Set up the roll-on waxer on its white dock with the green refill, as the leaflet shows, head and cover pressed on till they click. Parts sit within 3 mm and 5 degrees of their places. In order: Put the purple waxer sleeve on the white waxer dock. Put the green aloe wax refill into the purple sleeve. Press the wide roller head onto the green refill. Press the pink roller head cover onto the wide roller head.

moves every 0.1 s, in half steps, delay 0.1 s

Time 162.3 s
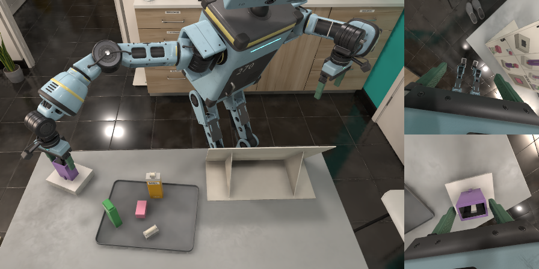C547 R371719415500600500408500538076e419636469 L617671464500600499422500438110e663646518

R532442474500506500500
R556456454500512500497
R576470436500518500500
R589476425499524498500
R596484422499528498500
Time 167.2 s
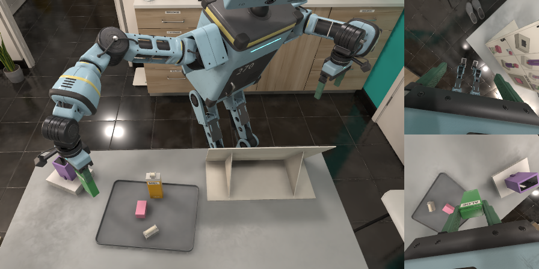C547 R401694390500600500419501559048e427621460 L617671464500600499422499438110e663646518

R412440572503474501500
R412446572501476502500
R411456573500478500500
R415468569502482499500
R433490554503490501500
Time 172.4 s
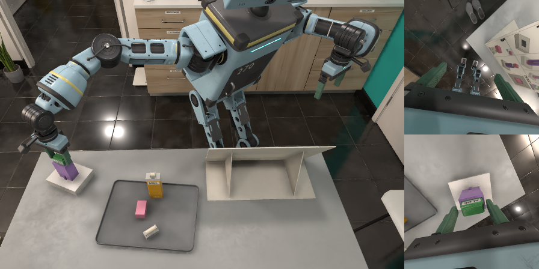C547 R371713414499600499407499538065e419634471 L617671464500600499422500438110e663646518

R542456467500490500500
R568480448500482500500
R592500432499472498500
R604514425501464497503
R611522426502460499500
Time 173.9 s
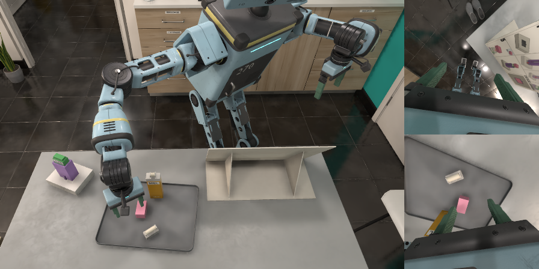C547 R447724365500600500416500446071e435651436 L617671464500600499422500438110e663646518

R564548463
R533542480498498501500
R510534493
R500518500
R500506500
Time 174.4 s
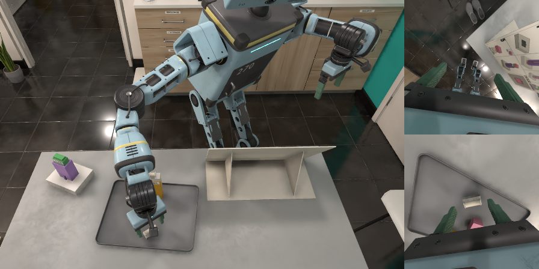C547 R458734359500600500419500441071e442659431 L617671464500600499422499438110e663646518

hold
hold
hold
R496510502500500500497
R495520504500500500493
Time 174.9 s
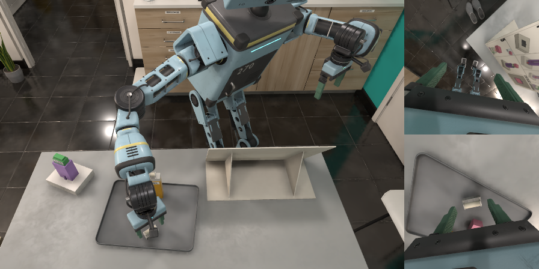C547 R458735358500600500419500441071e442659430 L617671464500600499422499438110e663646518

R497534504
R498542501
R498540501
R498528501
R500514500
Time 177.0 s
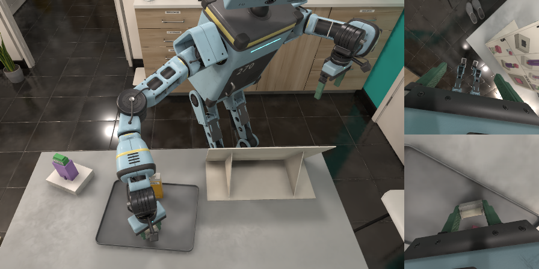C547 R457741359500600500419500441048e441659431 L617671464500600499422499438110e663646518

R433436540502510499500
R412434552502520499500
R402436559500530500500
R401438562500536500500e460428565
R400440565502540499500
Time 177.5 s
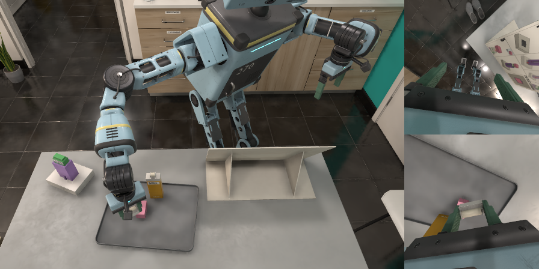C547 R437724372499600500411499455048e430640445 L617671464500600499422499438110e663646518

R397440564501544497500
R399442563500546500500
R397442564500548500500
R397444564500548500500
R397446564500546500500
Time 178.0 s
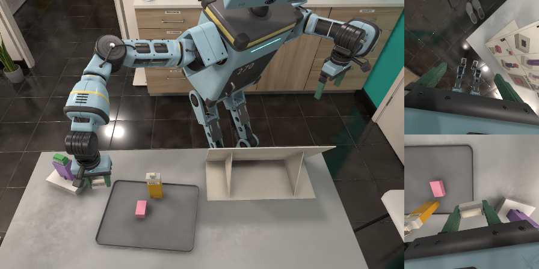C547 R410708390500600500400500496048e424626462 L617671464500600499422499438110e663646518

R396450566501544502500
R395454567501540502500
R395462567500536500500
R401474562502528499500
R418494552503516501500
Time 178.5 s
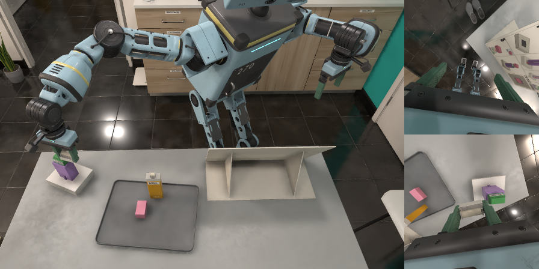C547 R385697406500600499405501531048e422623470 L617671464500600499422499438110e663646518

R442514536501506502500
R467526520
R490530507
R500528500
R500524500
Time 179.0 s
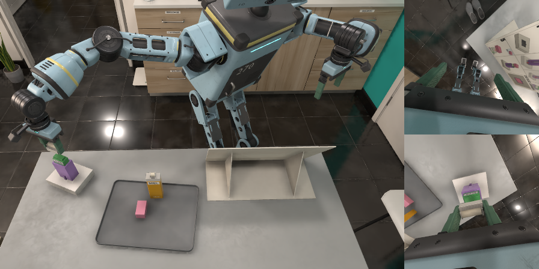C547 R371701414500600500407500538048e420629471 L617671464500600499422499438110e663646518

R500514500
hold
hold
R500500500
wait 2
R501512502
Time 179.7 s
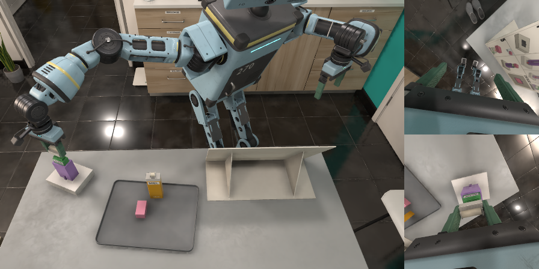C547 R371703414500600500407500538048e420630471 L617671464500600499422499438110e663646518

R500522504
R499520503
R500514500
R500514500
R500516500
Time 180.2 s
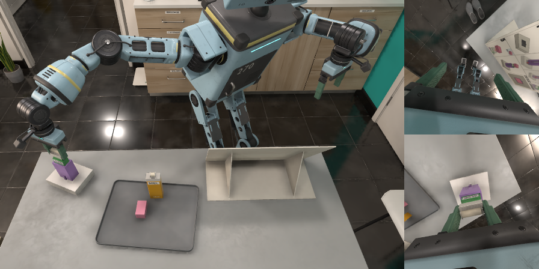C547 R371708415500600500407500538048e420632471 L617671464500600499422499438110e663646518

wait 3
R500506500
R500510500
R501514502
R501518502
R503520501
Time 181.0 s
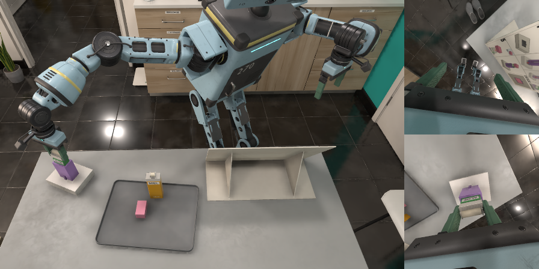C547 R371710415500600499407500538048e419633471 L617671464500600499422499438110e663646518

R502524499
R502524499
hold
hold
R500510500
R500502500502500499517
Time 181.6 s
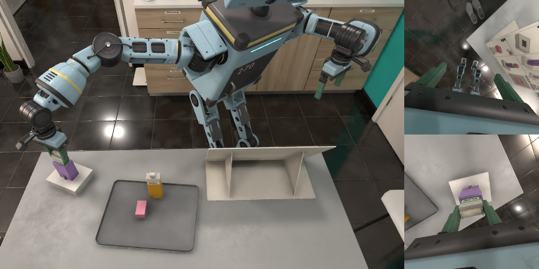C547 R371711415500600499408500538048e419634470 L617672464500600499422499438110e663646518

hold
hold
hold
R501496502
R500484500
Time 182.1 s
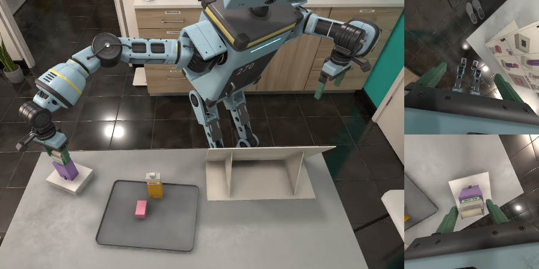C547 R371711415500600500408500538065e419634470 L617671464500600499422499438110e663646518

R500468500
R505448497
R515436495500502500500
R543448484500508500500
R572470470502518499503e516452501
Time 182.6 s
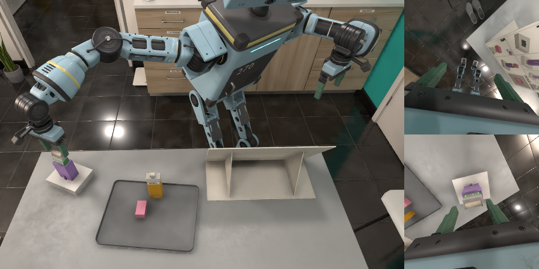C547 R373701414500600500408500538065e420629472 L617671464500600499422500438110e663646518

R599498458504532498500
R615518453503546496503
R620532450504556494500
R618538451504564494504
R618548451504566494500
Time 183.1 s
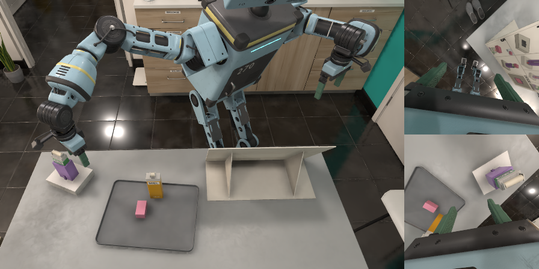C547 R399700403502600503425500567071e425619468 L617671464500600499422500438110e663646518

R614552451503566492503
R613558449503566492500e520514444
R607562450501562493500e522520443
R605568451499556494500
R599572451499548494500
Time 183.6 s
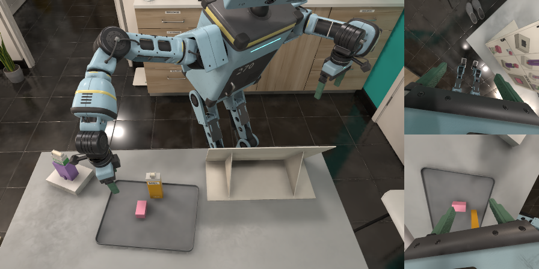C547 R432717388511599503481500598078e431623451 L617672464500600499422500438110e663646518

R576572460498532496500
R551570472499514498500
R526554485499504498500
R507538497
R497518499
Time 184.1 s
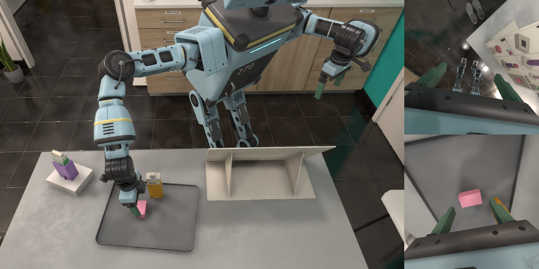C547 R447733381514599501501499600078e433634442 L617671464500600499422500438110e663646518

R498506501
hold
hold
hold
R500516500500500500495
R500532500500500500491
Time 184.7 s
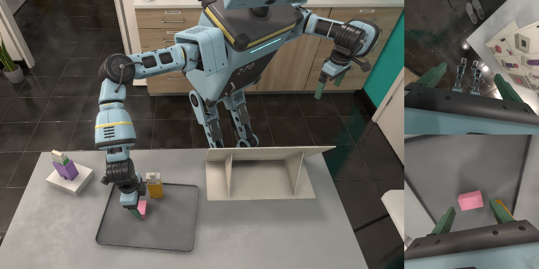C547 R447735380514599500501500600078e433635442 L617671464500600499422499438110e663646518

R500542500
R500538500
R501524502
hold
hold
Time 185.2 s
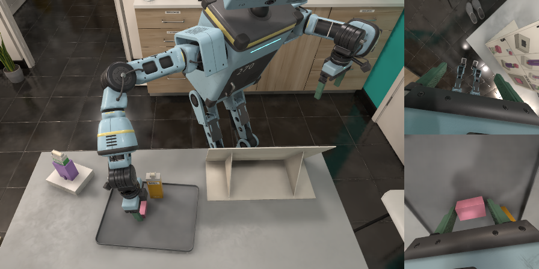C547 R447744381514599500501500600069e433641440 L617671464500600499422499438110e663646518

R500498500500500500460
R499500498500500500460
R499500498500500500460
R502500499500500500460
R502500499500500500490
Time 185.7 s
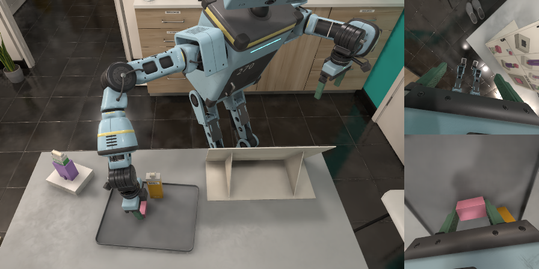C547 R447744380514599500501500600056e433641440 L617671464500600499422499438110e663646518

R500500500500500500490
R498500501500500500490
hold
R500500500
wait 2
R500486500
R498470501
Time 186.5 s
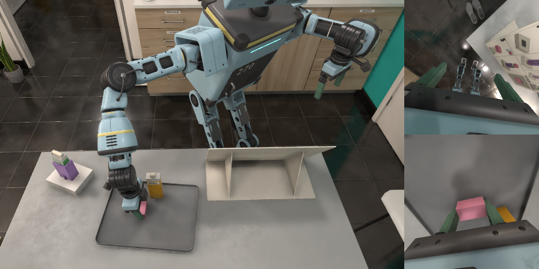C547 R447744380514599500501500600055e433641440 L617671464500600499422499438110e663646518

R483450506
R464438517500494500500
R436428528501480502500
R417426539502466504500
R404424545503454505500
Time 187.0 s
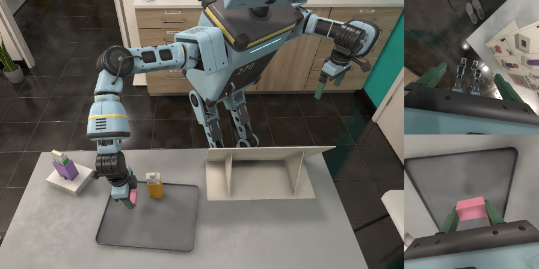C547 R437728385513599501491500600055e432630445 L617671464500600499422499438110e663646518

R401424549504448505500
R400426547503444507500
R400428547502440508500
R400430547501438506500
R396430547501440506500
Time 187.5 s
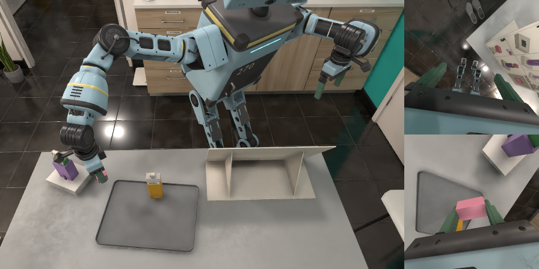C547 R408706399504600506439497579055e428618461 L617671464500600499422499438110e663646518

R394434548501442506500
R393440546501444506500
R394450543500452504500
R398462541500460504500
R414486534499474503500
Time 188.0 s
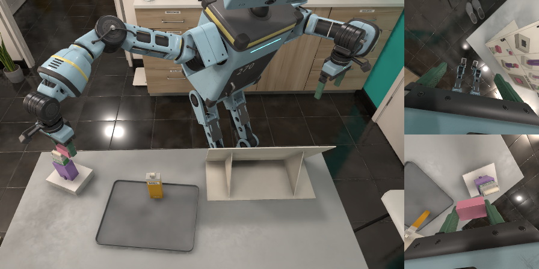C547 R382693411497600506411495546055e425619469 L617671464500600499422499438110e663646518

R439508524
R468524511501496502500
R490530502
R501528497
R502524499
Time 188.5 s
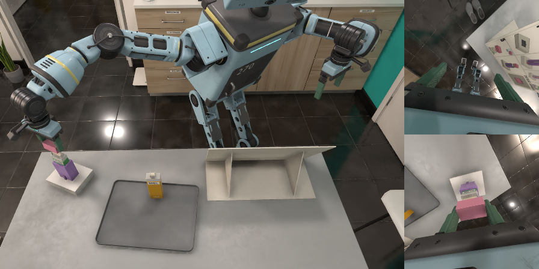C547 R371696415496600505408494538055e422625470 L617671464500600499422499438110e663646518

R500514500
hold
hold
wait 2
R500502500
R501506502
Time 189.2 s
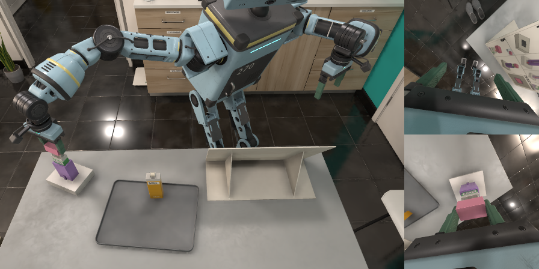C547 R371699415496600505408494538055e422626469 L617671464500600499422499438110e663646518

R503510501
R503512501
R504512503
R501512502
R501510502
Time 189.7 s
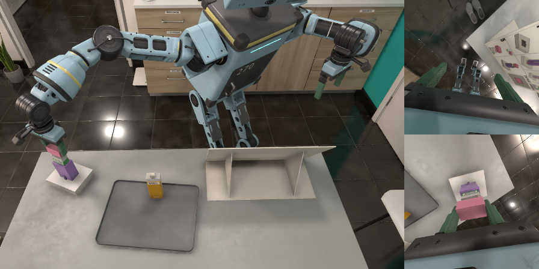C547 R372702415496600505408494538055e422627470 L617671464500600499422499438110e663646518

R501510502
R501510502
R500510500
R496506497
R494502496
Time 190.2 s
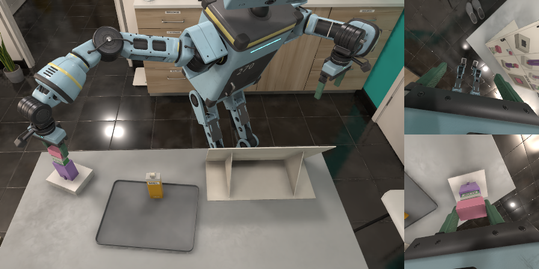C547 R372704416496600505408494538055e421628470 L617671464500600499422499438110e663646518

R496504497501500497500
R499508498505500496500
R500510500510500489500
R500510500515502484500
R502510499510500489500
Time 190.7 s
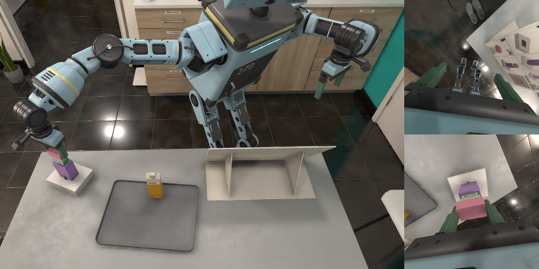C547 R371706415502599510408498538055e421632465 L617671464500600499422499438110e663646518

R502510499
R501510502
R501510502
R500512500
R500516500
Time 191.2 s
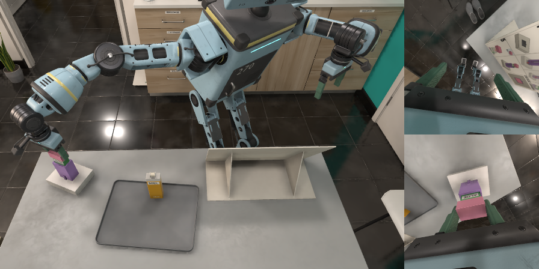C547 R371708415505599512408500538055e422637461 L617671464500600499422499438110e663646518

R502518499
R502516499502500499500
hold
hold
R502508499
R502502499502500499517
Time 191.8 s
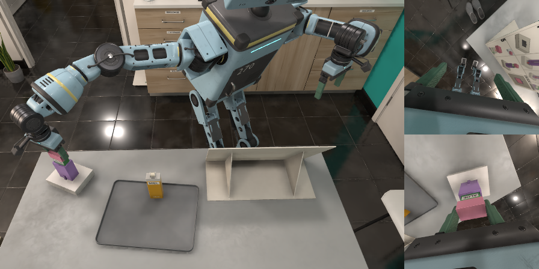C547 R371708415505599512408500538055e422637461 L617672464500600499422499438110e663646518

R500500500
hold
hold
R500496500500500500503
R500484500
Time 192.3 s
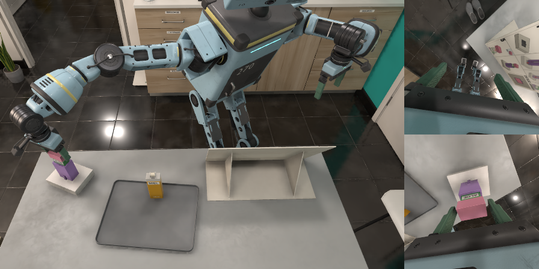C547 R371708415506599513408500538075e422637460 L617671464500600499422499438110e663646518

R500466500500500500507
R500438500
R500420500500500500504
R501430502
R500452500
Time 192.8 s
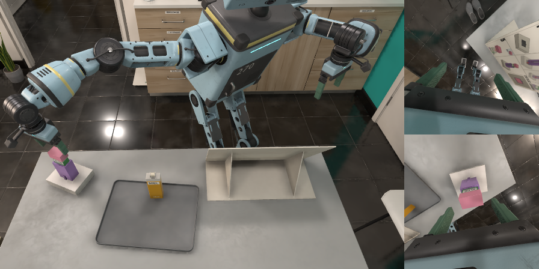C547 R371696415505599513408500538086e423632461 L617671464500600499422500438110e663646518

R500478500
R500494500
hold
hold
hold
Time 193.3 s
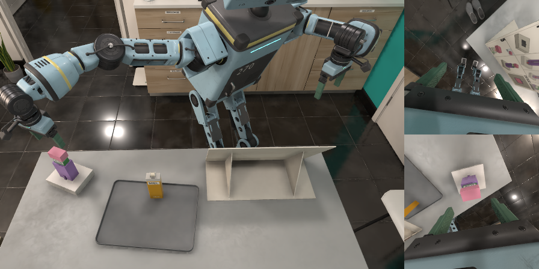C547 R371689415506599513407500538086e423630462 L617671464500600499422499438110e663646518

hold
hold
hold
hold
hold
